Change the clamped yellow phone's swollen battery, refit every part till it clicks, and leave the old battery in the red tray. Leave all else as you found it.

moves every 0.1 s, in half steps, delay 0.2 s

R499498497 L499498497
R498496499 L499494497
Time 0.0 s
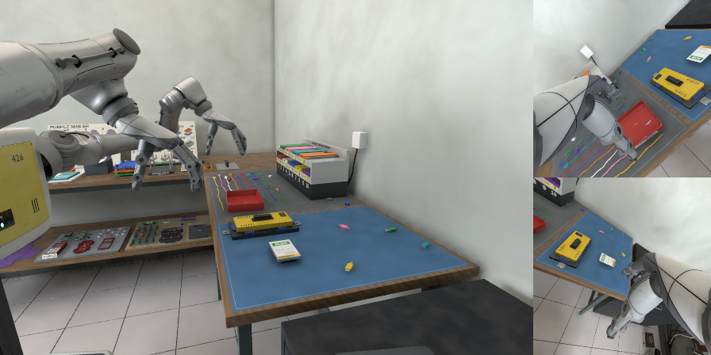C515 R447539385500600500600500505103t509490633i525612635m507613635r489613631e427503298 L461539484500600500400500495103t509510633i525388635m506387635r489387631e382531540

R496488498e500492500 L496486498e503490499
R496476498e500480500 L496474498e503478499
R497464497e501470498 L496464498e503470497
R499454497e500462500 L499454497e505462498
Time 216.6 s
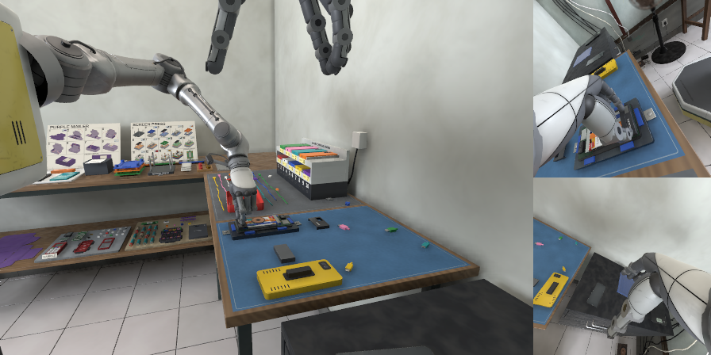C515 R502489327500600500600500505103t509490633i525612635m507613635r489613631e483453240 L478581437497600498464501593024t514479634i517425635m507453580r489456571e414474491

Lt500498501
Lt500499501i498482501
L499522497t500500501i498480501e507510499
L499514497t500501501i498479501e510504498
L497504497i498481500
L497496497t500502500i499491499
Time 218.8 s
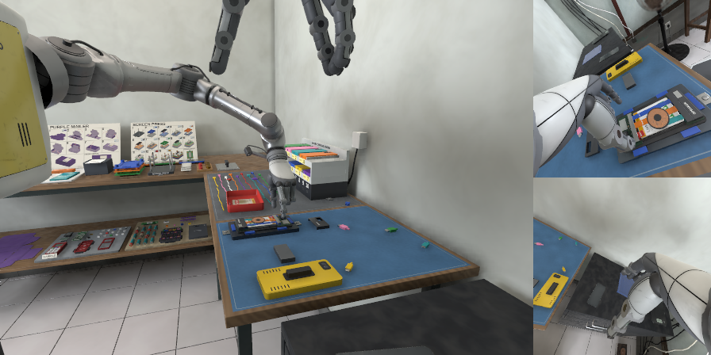C515 R503489327500600500600500505103t509490633i525612635m507613635r489613631e482453240 L509576442494600496467502594051t511495634i516402636m507453580r489456571e433482485

L605502518e595548427
L593512515502502501500e596552416
L562522508e573544429
L529530503
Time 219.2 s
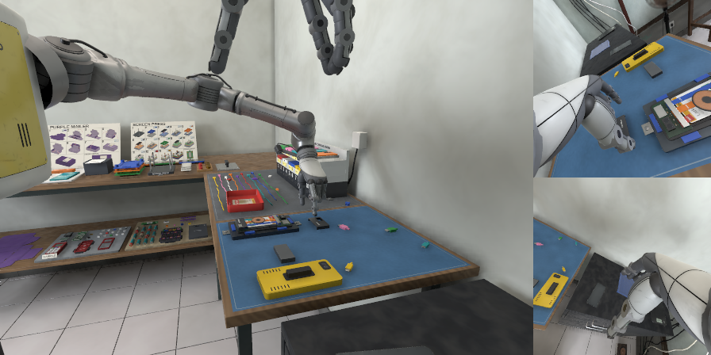C515 R503489327500600499600500505103t509490633i525612635m507613635r489613631e482453240 L532576446492600495468502595052t511496634i516402636m507453580r489456571e451491473

L506522502503500499500
L498508499
hold
hold
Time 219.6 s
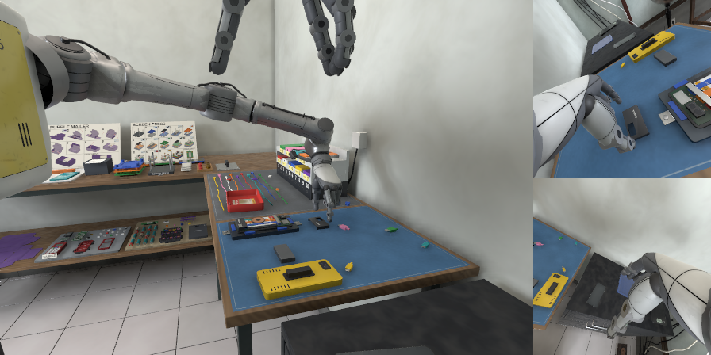C515 R503490327500600500600500505103t509490633i525612635m507613635r489613631e482453240 L541581448492600495469502595052t511496634i516402636m507453580r489456571e461498463

hold
hold
hold
L496496498
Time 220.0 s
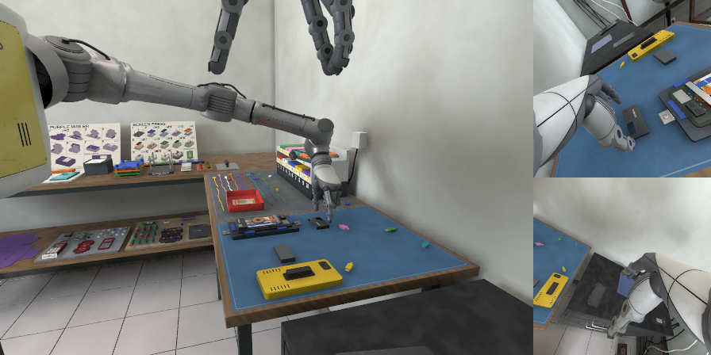C515 R503489327500600500600500505103t509490633i525612635m507613635r489613631e482453240 L541582448492600496469502595052t511496634i516402636m507453580r489456571e461498463

hold
L497496497
L497496497
hold
L494498498
L487510495
L482522492500502500500
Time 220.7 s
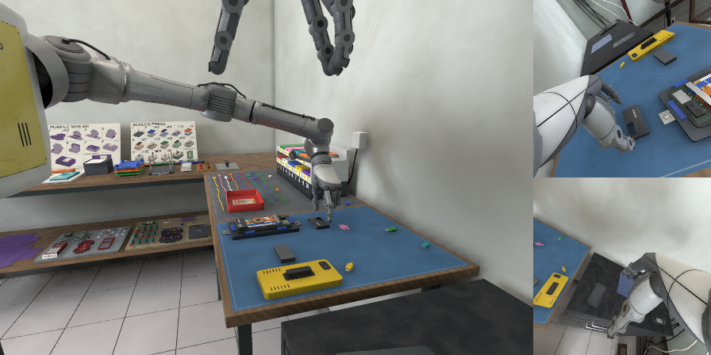C515 R503489327500600500600500505103t509490633i525612635m507613635r489613631e482453240 L541581448492600496469501595052t511496634i516402636m507453580r489456571e461498463

L483526493
L490524494
L493514495
L495504496
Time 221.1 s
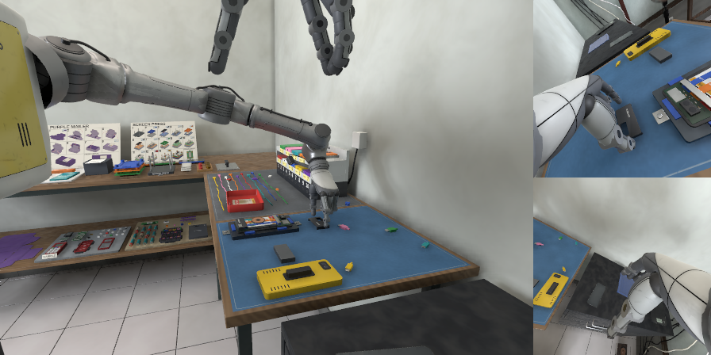C515 R503489327500600500600500505103t509490633i525612635m507613635r489613631e482453240 L538586447492600496470502595052t511496634i516402636m507453580r489456571e459500464

hold
hold
L498498499t500498500i500501500
L499500497t501494500i500504500
Li500508500
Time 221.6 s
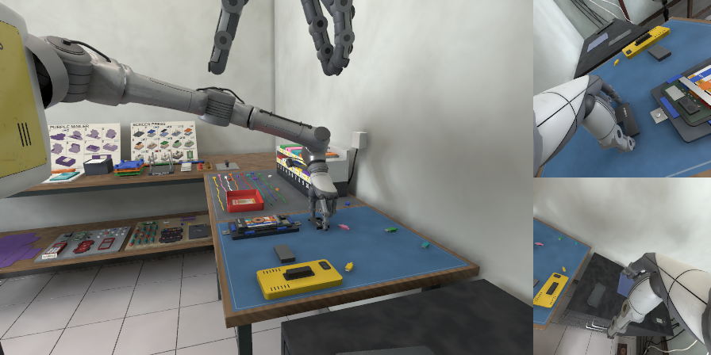C515 R503489327500600500600500505103t509490633i525612635m507613635r489613631e482453240 L538588447492600496470502595052t511496634i516402636m507453580r489456571e459501464

L497498497t501494501i500509500
Lt501495501i500504500
Lt500496500
Lt501488500i501509500m500500498r500500498
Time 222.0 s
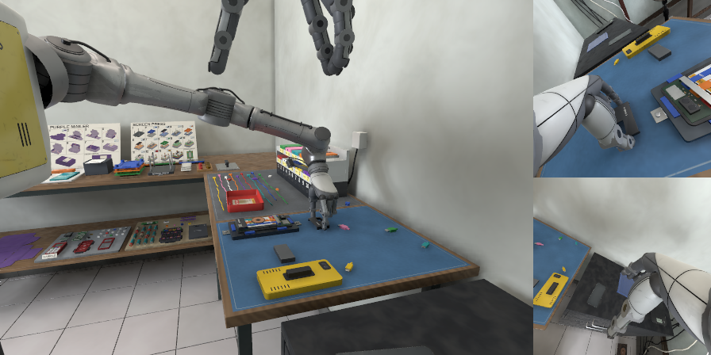C515 R503489327500600500600500505103t509490633i525612635m507613635r489613631e482453240 L538588447492600496470501595045t512493634i516409636m507453580r489456571e460501464

Lt501480499i501517499m500500496r500500497
Lt501478498i502520498r500500497
L497496497t501478498m500500497r500500497
L497494497t501477498m500500497r500500497
L497490497t501478498m500500497r500500497
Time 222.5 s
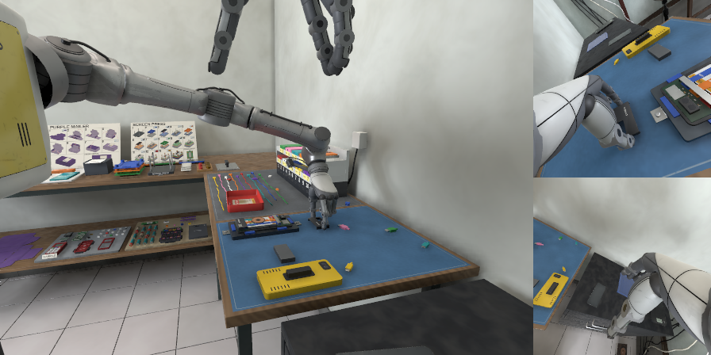C515 R503489327500600500600500505103t509490633i525612635m507613635r489613631e482453240 L538588447492600496470501595043t512491634i517411636m507453576r489456568e460501464

L496486498t501478498m500500497r500500497
L496482498t501478498m500500497r500499497
L498480499t501478498m500500497r500499497
L499480497t501478498m500500497r500499497
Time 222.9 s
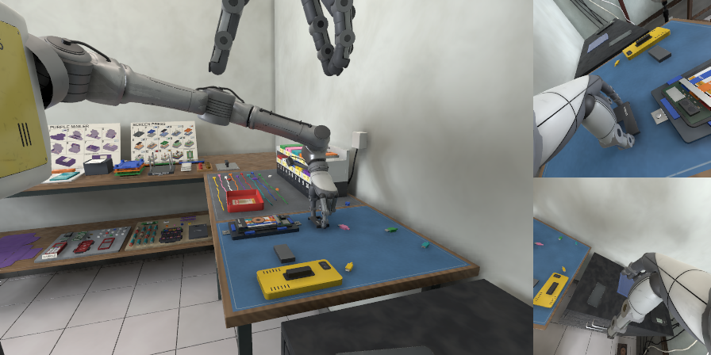C515 R503490327500600500600500505103t509490633i525612635m507613635r489613631e482453240 L538586447492600496470501595043t512491634i517410636m507453573r489456565e459500464

L497480497t502478498m500500497
L497486497t502478498m500499498r500499498
Lt502478498m500499498
Lt502478498m500499499r500499499
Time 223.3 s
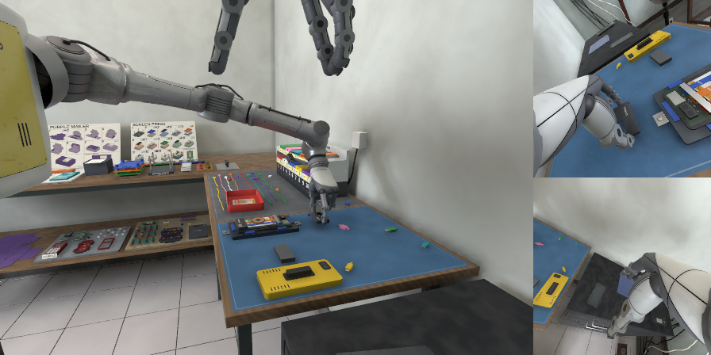C515 R503490327500600500600500505103t509490633i525612635m507613635r489613631e482453240 L538583447492600496470501595043t512491634i517410636m507453569r489455561e458498466

Lt502478498
L496494498t502478498
L488478497t502478498e495484507
L476462496t502478498e482468523
L443462496t502478498e455460546
L412474492499498502500t502478498e432460558
